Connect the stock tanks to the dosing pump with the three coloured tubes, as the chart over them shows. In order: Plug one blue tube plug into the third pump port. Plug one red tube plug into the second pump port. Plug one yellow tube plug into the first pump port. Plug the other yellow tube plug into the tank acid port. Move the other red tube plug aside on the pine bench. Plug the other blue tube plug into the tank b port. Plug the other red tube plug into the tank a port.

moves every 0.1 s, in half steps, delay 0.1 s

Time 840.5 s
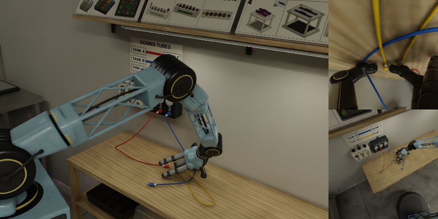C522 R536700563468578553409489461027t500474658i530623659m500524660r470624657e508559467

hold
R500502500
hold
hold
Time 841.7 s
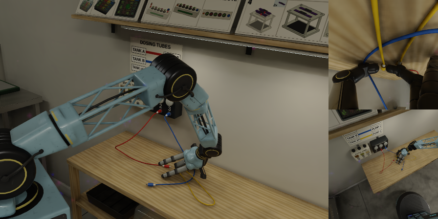C522 R536700562468578553409489461013t500478659i530622659m500515660r470624657e509559467

Rm500495500
Rm500495500
Rm500495500
Rm500496500
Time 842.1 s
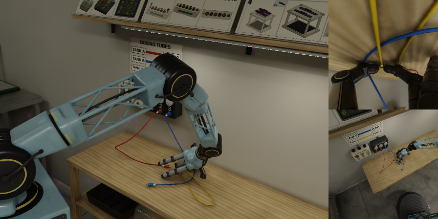C522 R536700562467578553409488461009t500477658i530622659m500509660r470624657e509559467

Rm500496500
Rt500502500m500500501
Rt500508497i500501499m500492495r500497503
Rt500514494i500497502m500483489r500493506
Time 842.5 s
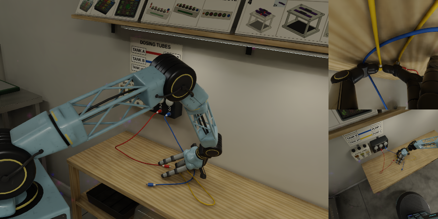C522 R536700562467578553409488461007t500477658i530622660m500508660r470624657e509559467

Rt500518491i500493505m500477483
Ri500492506r500492506
R498508500t500518490i500494504m500476483r500492506
R498504500i500495504r500492506
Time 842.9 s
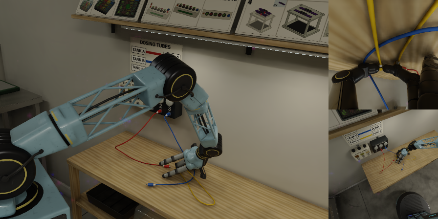C522 R536700562467578552409487461007t500478659i530614666m500508660r470615665e509559467

R496486498t500518490r500492505
R493464491i500496503m500475483r500492505
R481450475t500518490r500492505
R471444460t500515492i500498501m500479487r500492505
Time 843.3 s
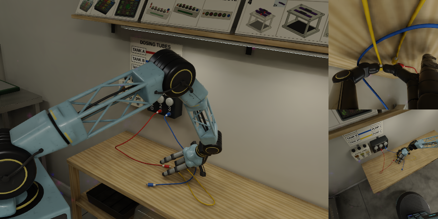C522 R532692558467578553409488461006t500479659i530609670m500508661r470604672e507552464

R466436451t500512494i500497502m500484491r500492505e483424454
R465422453i500498501r500495503e477420455
R478402469t500513492i500498501m500482488r500498501e464416465
R487386488t500514492i500500499m500479486r500501499e452416478
